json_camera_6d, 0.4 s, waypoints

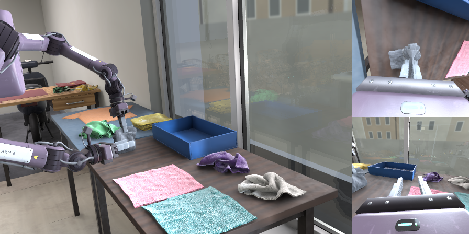R -176 96 1292, 77 -22 59, 61 1 -79, 42. L -240 62 1647, 24 97 -3, 46 -14 -88, 8. Base. Camera 544, -8 -97 -25
{"right": {"position": [-0.176, 0.096, 1.292], "rotation": [-0.172, -0.975, -0.140, 0.609, 0.006, -0.793], "gripper": 0.042}, "left": {"position": [-0.240, 0.062, 1.647], "rotation": [0.856, -0.197, 0.479, 0.458, -0.142, -0.877], "gripper": 0.008}, "base": [0.000, 0.000, 0.000]}

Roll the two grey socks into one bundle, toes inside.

{"right": {"position": [-0.179, 0.094, 1.295], "rotation": [-0.162, -0.975, -0.153, 0.612, 0.023, -0.791], "gripper": 0.038}, "left": {"position": [-0.232, 0.037, 1.620], "rotation": [0.837, -0.200, 0.509, 0.509, -0.055, -0.859], "gripper": 0.004}, "base": [0.000, 0.000, 0.000]}
